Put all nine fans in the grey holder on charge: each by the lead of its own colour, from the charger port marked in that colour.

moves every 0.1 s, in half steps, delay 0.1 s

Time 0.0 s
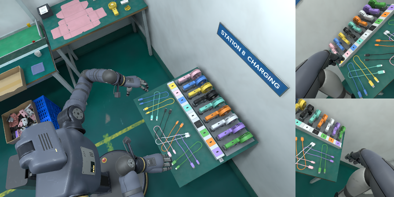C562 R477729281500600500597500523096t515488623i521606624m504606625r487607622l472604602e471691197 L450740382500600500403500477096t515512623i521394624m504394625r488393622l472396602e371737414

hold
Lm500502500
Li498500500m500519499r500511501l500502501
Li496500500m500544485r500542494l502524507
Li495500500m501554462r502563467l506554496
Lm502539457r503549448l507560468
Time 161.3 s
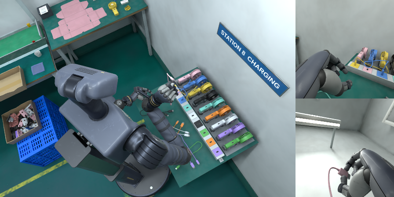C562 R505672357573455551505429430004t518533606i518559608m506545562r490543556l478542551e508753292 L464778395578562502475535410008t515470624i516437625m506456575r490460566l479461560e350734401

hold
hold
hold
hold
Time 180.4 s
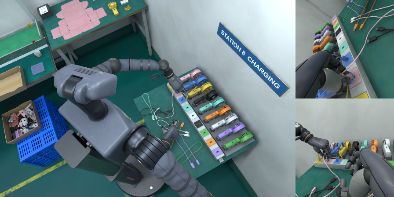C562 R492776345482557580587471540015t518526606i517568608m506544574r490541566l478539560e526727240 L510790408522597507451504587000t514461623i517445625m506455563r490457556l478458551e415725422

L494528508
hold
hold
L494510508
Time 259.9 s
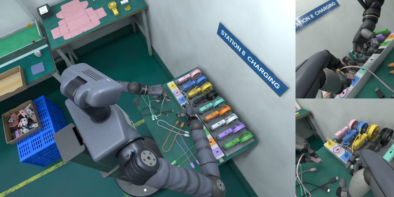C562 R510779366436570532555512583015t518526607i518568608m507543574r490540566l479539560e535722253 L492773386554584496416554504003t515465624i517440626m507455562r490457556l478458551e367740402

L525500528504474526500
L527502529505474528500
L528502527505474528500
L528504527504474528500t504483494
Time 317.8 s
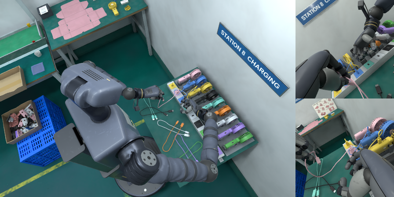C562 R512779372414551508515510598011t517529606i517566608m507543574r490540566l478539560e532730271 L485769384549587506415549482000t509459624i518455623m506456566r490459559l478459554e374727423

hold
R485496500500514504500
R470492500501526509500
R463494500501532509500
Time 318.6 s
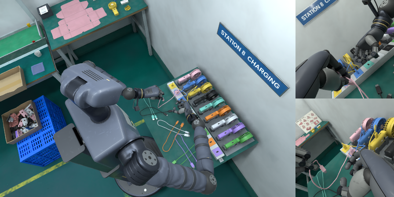C562 R502778374417543536545513588011t517529606i517566608m507543574r490540566l478539560e530732259 L485768384549587506415549482000t509459624i518455623m506456566r490459559l478459554e374727423

R467500512502534512500e534462517
R469498513502532510500e556436547
R478500510501528509500e549438559 L500500500
R481504509501526509500
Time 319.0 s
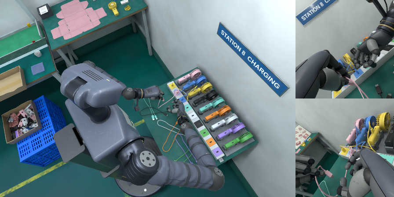C562 R496777377425536556564516575011t517529606i517566608m507543574r490540566l478539560e537723263 L485768384549587506415549482000t509459624i518455623m506456566r490459559l478459554e374727423

R472506514501530509500
R464506519499532508500
R461504525498524506500
R463504530498514504500
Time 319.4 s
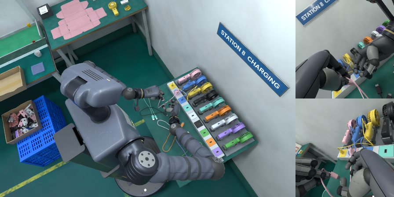C562 R490778381437531571578521559011t517529606i517566608m507543574r490540566l478539560e538721273 L485769384549587506415549482000t509459624i518455623m506456566r490459559l478459554e374727422

R472502530
R483498521 L500500500
R492498510
hold
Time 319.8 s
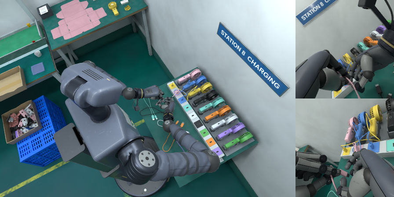C562 R484778387440531573580522556011t517529606i517566608m507543574r490540566l478539560e535725280 L485769384549587506415549482000t509459624i518455623m506456566r490459559l478459554e374727422

hold
hold
hold
hold
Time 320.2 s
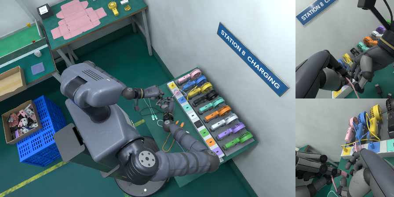C562 R484778387440531574580522556011t517529606i517566608m507543574r490540566l478539560e535725280 L485769384549587506415549482000t509459624i518455623m506456566r490459559l478459554e374727422

R497500503t500502500i500497500
R493502506i500498499r500500499l501500499
R495502507i500498500r500501500l501500500
Rt500501499i500498499r500500499l500500499
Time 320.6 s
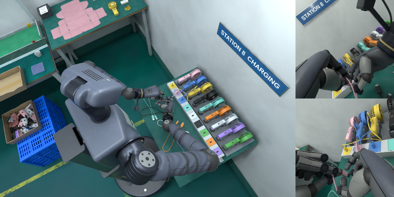C562 R483779387440531573580522556009t517530606i518564607m507543574r490540566l479539560e535725281 L485769384549587506415549482000t509459624i518455623m506456566r490459559l478459554e374727422

R500500500t500501500i500499500r500500501l500500501
Ri500498500r500499500l500500499
Rt500500501i500500501r500500501l501500500
Rt500503500i500497500
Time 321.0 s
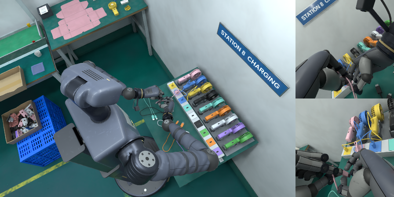C562 R483779388440531573580522556007t517531606i518562607m507543574r490540566l479539559e535726281 L485769384549587506415549482000t509459624i518455623m506456566r490459559l478459554e374727422

R500502500t500504500i500495500
Rt500504500
Rt500503500i500495500
Rt500500499i500498499r500500499
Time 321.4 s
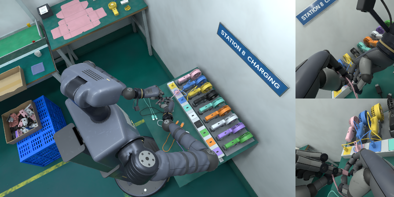C562 R483779388440531574580522556002t517534607i518559608m507543574r490540566l479539560e534726281 L485769384549587506415549482000t509459624i518455623m506456566r490459559l478459554e374727422

Rt501503498i501496498m500500498r500500498l500500498
Rt501506496i501493496m500500497r500500497l500500497
Rt501506497m500500497r500500497
Ri501494497m500500497r500500497l501500497
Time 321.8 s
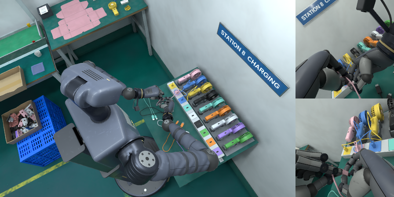C562 R483779388440531573580522556000t517535606i518557608m507543572r490540564l479539557e534726281 L485769384549587506415549482000t509459624i518455623m506456566r490459559l478459554e374727422

Rt501506498m500500497r500500497
Rm500500497r500500497l500500498
Ri501494497m500500497r500500497l500500498 Li500502499
Lt506498500i499497501m500500502r500500502l501500502
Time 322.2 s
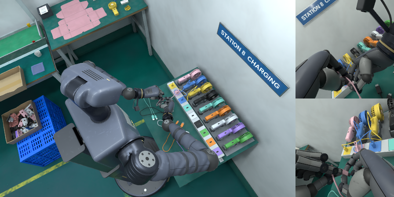C562 R483779388440531573580522556000t518535606i518557608m507543568r490540560l479539554e534726281 L485769384549587506415549482000t509459624i518455623m506456566r490459559l478459554e374727422

Rm500500497r500501497l500501498 Lt506506500i498488502m500501505r500500503l501501504
Lt506511500i497482501m500501507r500500504l500500503
Li498483501l500500503
Rm500501498r499501499l500501499 Lr500500502l500500502
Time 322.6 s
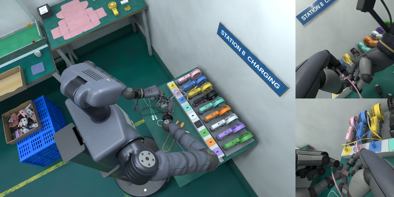C562 R483779388440531573580522556000t518535606i518557608m507543565r490541557l479540552e534726281 L485769384549587506415549482003t514467624i516442625m507457573r490459563l478460557e374727422

Lr500500502
hold
Rm500501499r500502499l500501499 Lr500501501l500501501
Lr500501501
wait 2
L500498500
L497488501
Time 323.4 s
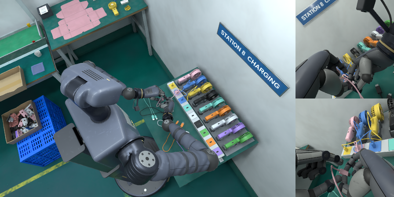C562 R483779388440531573580522556001t518535606i518557608m507545562r490543556l478542551e534726281 L485769384549587506415549482010t515471624i515435625m507457574r490460566l478461560e374727422

L492476503
L490468504
L488464504
L488462502
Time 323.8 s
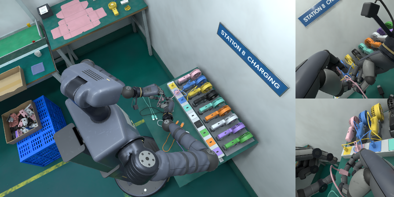C562 R483779388440531573580522556001t518535606i518557608m507545562r490543556l478542551e534726281 L483764384549587506415549482010t515471624i515435625m507457574r490460566l478461560e373724424

L490466502
L495480502
hold
hold
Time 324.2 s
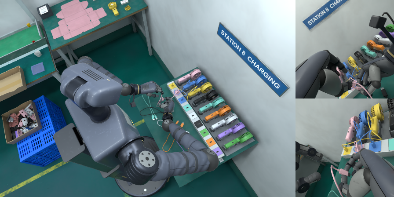C562 R483779388440531574580522556001t518535606i518557608m507545562r490543556l478542551e534726281 L481757385549587506415549482010t515471624i515435625m507457574r490460566l478461560e372720426

hold
R500502494500500506500t501510495i502490495m500500501r500500501l501500501 L513508501492512508500t500497499i500503499
R502506486499500513500t502515492i503486492 L522518505488524514500t501488497i501511497m500500498r500500498l501500498
R504508484498500516500 L525518508485528515500t500496499i500504499m500499500r500500499l501500500
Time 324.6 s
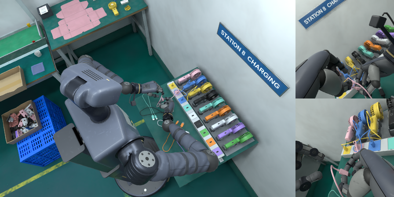C562 R483779387439529573579525556001t517535606i519556608m507545563r490543556l478542551e534726281 L483759385546589500412545486007t515469624i516437625m507457574r490460566l478461560e373719428

R504506486496500520500t502515492i503486491r500500499 L523514507484528517500t501489497i502510497m500500498r500500498l501499498
R504504486496500520500l500500499 L521510507484526517500t500501501i500499501m500500501r500500501l500500501
R504504486496500520500 L521510507482526516500t501493498i501507498m500500498r500500499l500500499
R504506486496498520500 L519510506482528516500t499509503i498491503m500500502r500500502l500500501
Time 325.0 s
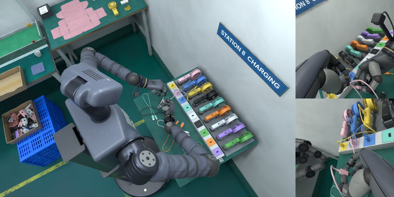C562 R484780384435522573575537555000t517536605i519556608m507545563r490543556l478542551e534727276 L487762386532593482406533500000t516461622i517445623m507457573r490460565l479461559e380711435

R503506488496498520500 L519510506485528515500l500500501
R503504488496500520500 L517508505486524514500
R503504488496500516500 L516506502486522514500e564442529
R502502490496500514500 L514506504488520512500e568440524
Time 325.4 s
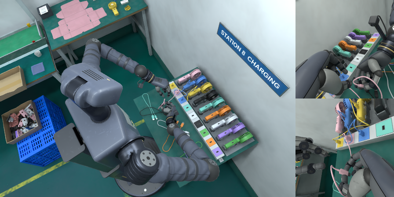C562 R485781381432514572568550554000t517536605i519556608m507545563r490543556l478542551e534728271 L491765386517592466404523516007t515469625i515437626m507457575r490460566l479461559e391702442

R503502493496500514500 L512506507491516511500
R503502493497500512500 L510506506492514510500
R500502494498500510500 L509504504492514510500
R500504494499498513500 L510506502489518511500
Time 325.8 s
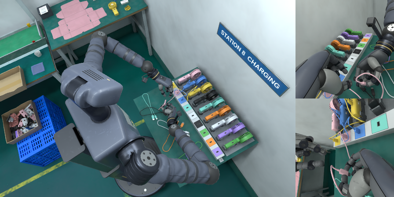C562 R485781379431510571562558553000t517536605i519556608m507545563r490543556l478542551e533728268 L493766388505591458405517526008t515469625i515437626m507457575r490460566l479461560e402693445

R504504491497498518500 L513510499486524514500
R505504487496500520500 L517514501485526515500
R505502489496500520500 L517514501484528517500
R504500491496500520500 L516518498484528517500
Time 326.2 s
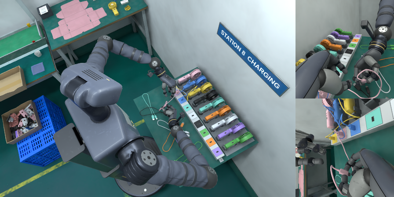C562 R486782377430502571554567552000t517536605i519556608m507545563r490543556l478542551e531730264 L495768388488585450409511541008t515469625i515437626m507457575r490460566l479461560e409700443

R504500491496500520500 L515522495485528515500
R503500493496500520500 L506528490488520512500
R505494498497498518500 L500532485
R503494499498498514500 L495526485499502502500
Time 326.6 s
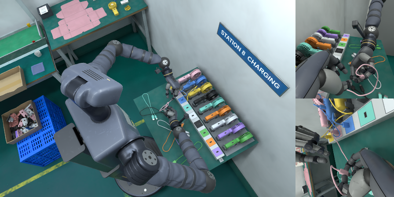C562 R487781376430494571543576549000t517536605i519556608m507545563r490543556l478542551e529732260 L497773386470578445417507555008t515469625i515437626m507457575r490460566l479461560e421707440

R500496500500500506500
hold
L500500500
hold
hold
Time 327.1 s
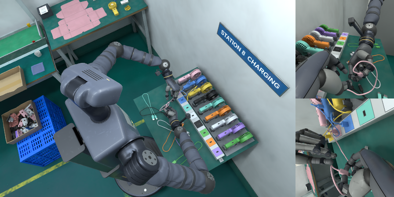C562 R487781376430491571539578549000t517536605i519556608m507545563r490543556l478542551e528733260 L497776385470578445417507555008t515469625i515437626m507457575r490460566l479461560e422709438

hold
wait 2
L491494485506496502500
L484492472510494506500
R498500499 L479500467510494506500e498476510
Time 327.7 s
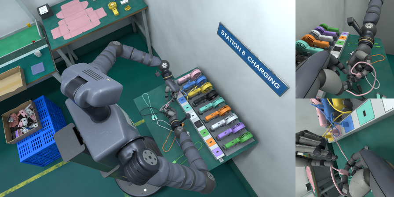C562 R487781376430491571539578549000t517536605i519556608m507545563r490543556l478542551e528733260 L495775383469579446416504554008t515469625i515437626m507457575r490460566l479461560e421708439

L478508469507496505500
L484512476
L490512483
L495508491
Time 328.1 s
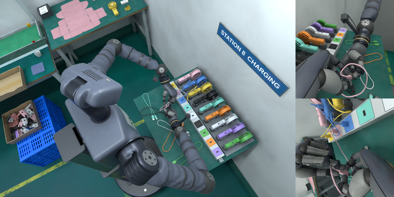C562 R487781375430491571539578549000t517536605i519556608m507545563r490543556l478542551e528733260 L492777377468580449415499552008t515469625i515437626m507457575r490460566l479461560e421705440

hold
R500500500
Lm499500500
hold
Lt500498500i500502500
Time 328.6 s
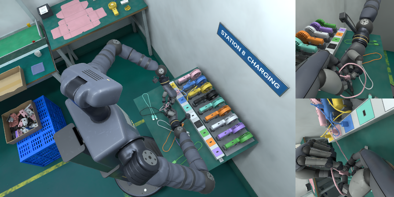C562 R487781376430491571539578549000t517536605i519556608m507545563r490543556l478542551e528733260 L491777376468580449415499552008t515469625i515437626m506457575r490460566l479461560e420706440

Lt500494500i501506500
Lt500494500i501506500
Lt500494500i501506500
Lt500494500i501506500
Lt500499499i500506499
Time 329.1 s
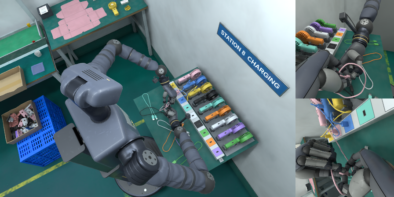C562 R487781376430491571539578549000t517536605i519556608m507545563r490543556l478542551e528733260 L491777376468580449415499552000t515464625i516443626m506457575r490460566l479461560e420706440

Lt501493498i501506498
Lt501488496i502511496m501500498r500500498l500500499
Lt501485496i502513496m501500497r500500497l501500497
Lt501489497i501509497m500500497r500500497
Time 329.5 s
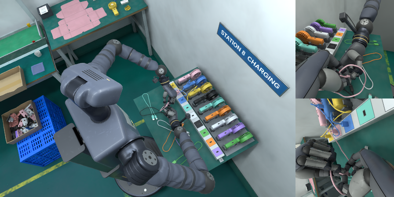C562 R487781376430491571539578549000t517536605i519556608m507545563r490543556l478542551e528733260 L491777376468580449415499552000t515463625i517445626m506457574r490460566l478461559e420706440

Lt501491498i501508498m500500497r500500497l501500497
Lm500500497r500500497
Lm500500497l500499498
Lt501490497i502509497m500500497r500499498
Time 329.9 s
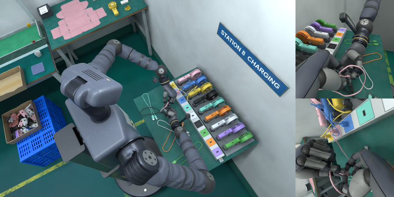C562 R487781376430491571539578549000t517536605i519556608m507545563r490543556l478542551e528733260 L491777376468580449415499552000t515463625i516445627m506456570r490460562l479461556e420706440

hold
hold
hold
Ri503486492
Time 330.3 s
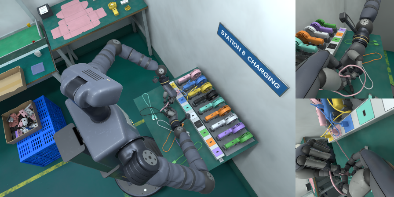C562 R487781376430491571539578549000t517536605i519556608m507545563r490543556l478542551e528733260 L491777376468580449415499552000t515462625i517445626m506456567r490459560l479460554e420706440

Rt501508496i501493495m500499503r500499502l501499502 L499500497
Rt501498500i500503499m500500506r500498507l501498505
Rt501493502i499509500m500498508r500498505l501497506 Lt501490497i501510497
Rt501492503i499509501m499499507r500499503l500499506 Li501509497
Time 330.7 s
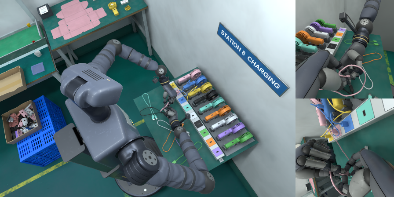C562 R487781376430491571539578549001t517535605i518558607m507544566r490541559l479541553e528733259 L491777376468580449415499552000t515462625i517445626m506457567r490459560l479460554e420706440

Rt500494501m499500505r500500502
Rt500498499i500502500r500500502l500500502
Rt500500499m500500501r500500502l500500501
R501502498i500499500r500500502
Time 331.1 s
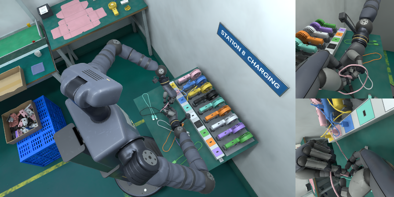C562 R487781376430491571539578549013t518527607i518566608m506544574r490540563l479539559e528733260 L491777376468580449415499552000t514462625i517445626m506457567r490459560l479460554e420706440

R505506489t500501500r500500502
R510510476r500500502
R515510465 L500500500
R516504457 L501496503
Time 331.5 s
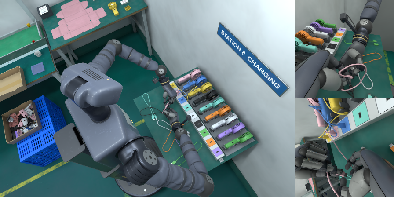C562 R488782372430491571539578549011t518529607i518566608m506543574r490540566l478539559e527734257 L491777376468580449415499552000t514462625i517445626m506457567r490459560l479460554e420706440

R518488451 L506482511
R519476449 L514470523503502497500
R518472451t499499500 L521464539508506490500
R514476460 L528464553515512485500
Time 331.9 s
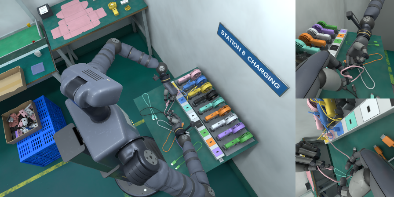C562 R493779362430491571539578549011t518529606i518566608m506543574r490540566l478539559e526731246 L493773380469581451415500553000t514462625i517445626m506457567r490459560l479460554e420704441

R508486480 L535468562518516482500e510472506
L539472568522518479500e516474504
L539480568522518479500e514482502
L537486567523518477500e515490500
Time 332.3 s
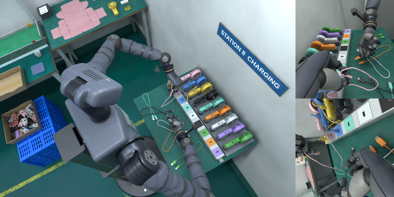C562 R494777358430491571539578549012t517528606i518566608m506543574r490540566l478539559e526728240 L501767394477592467423503563000t514462625i517445626m506457567r490459560l479460554e422699442

L537490567523518477500e515490500
L538494566523518477500e516492498
L538498566523518477500e519494497
L538504566523518477500
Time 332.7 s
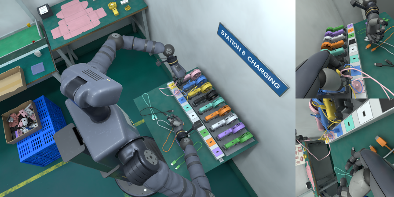C562 R494777358430491571539578549012t517528606i518566608m506543574r490540566l478539559e526728240 L510765410490598485433504574000t514462625i517445626m506457567r490459560l479460554e425697442

L540508565523518477500
L539514562523518477500
L536522559520518478500
L533528551518516482500
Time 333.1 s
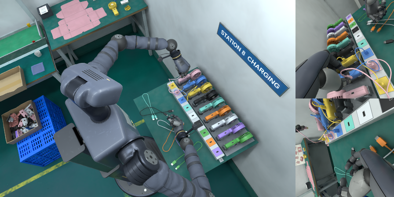C562 R494777358430491571539578549012t517528606i518566608m506543574r490540566l478539559e526728240 L519768425507600502444502583000t514462625i517445626m506457567r490459560l479460554e429698441

L528534538512508488500
L519532523507504494500
L509518510
hold
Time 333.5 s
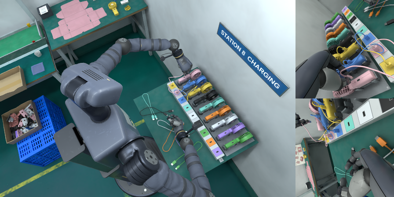C562 R494777358430491571539578549012t517528606i518566608m506543574r490540566l478539559e526728240 L525774432514599509450499587000t514462625i517445626m506457567r490459560l479460554e435703437

hold
hold
hold
L499510502495486502500
